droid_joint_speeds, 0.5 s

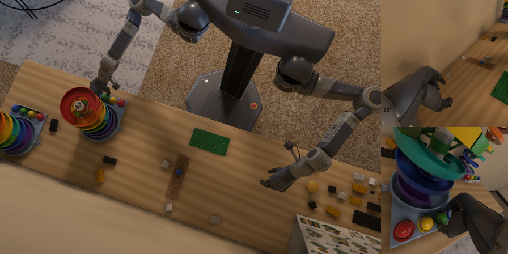R joints 95 68 -109 80 57 -32 34, 438 -529 756, 7 12 -99, 86 -50 0, 15, tips 14 25 124, 15 66 125, 7 45 63, -10 43 56, -22 41 51. L joints 96 92 -88 107 110 -51 -4, 431 332 998, 2 -27 -96, -97 24 -8, 23, tips 15 -21 124, 15 -73 125, 6 -43 74, -10 -40 66, -22 -39 59. Torso joints 547. Base. Camera 642 98 2250, -19 -11 -98, -49 87 0

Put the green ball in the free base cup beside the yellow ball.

[0.00, 0.00, 0.00, 0.00, 0.00, 0.00, 0.00, 0.77, 0.000, -0.008, 0.000, 0.000, 0.017, 0.001, 0.000, -0.002, 0.010, 0.000, -0.003, 0.005, 0.001, -0.004, 0.004, 0.00, 0.00, 0.00, 0.00, 0.00, 0.00, 0.00, 0.76, 0.000, 0.000, 0.000, 0.000, 0.000, 0.000, 0.000, 0.000, 0.000, 0.000, 0.000, 0.000, 0.000, 0.000, 0.000, 0.000, 0.000, 0.000, 0.000]
